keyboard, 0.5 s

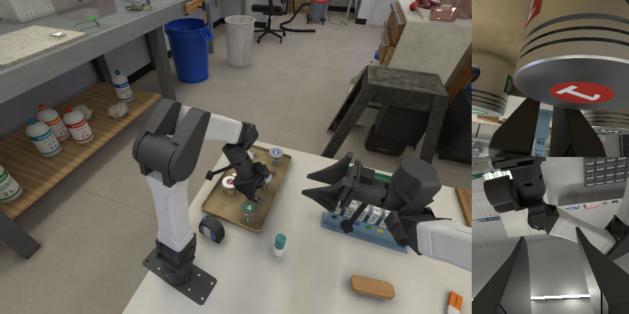R 177 454 384, -91 -1 41, -41 4 -91, 51. L 46 625 487, 49 84 -23, 41 1 91, 14. Camera 651, 0 68 73, 100 0 0

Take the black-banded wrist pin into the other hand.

L> d44 r100 s27 l6 x10
